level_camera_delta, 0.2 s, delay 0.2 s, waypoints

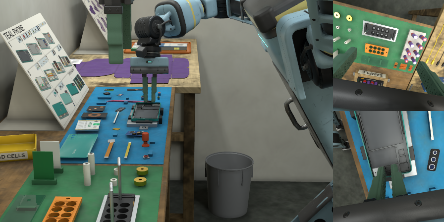R -52 440 1558, -1 97 -25, -100 0 4, 11. L -72 156 841, 0 100 0, -4 0 -100, 110. Base. Camera 477, 0 29 96, 100 0 0

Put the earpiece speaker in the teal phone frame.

R499503500500499499498 L500500500 B500500500
